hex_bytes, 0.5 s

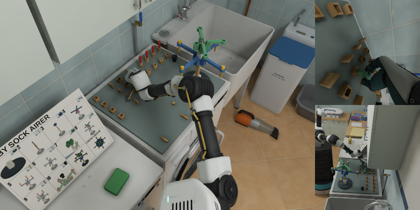R -101 997 923, 34 84 43, -79 0 62, 11, tips 15 34 124, 23 60 125, 6 60 125, -10 41 65, -22 39 59. Base. Camera 1901, 0 79 62, 100 0 0

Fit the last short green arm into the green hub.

7187F86628028057DBFFF8068247F08027EA7F98007F07FD7FB8007C88038077D2800800800
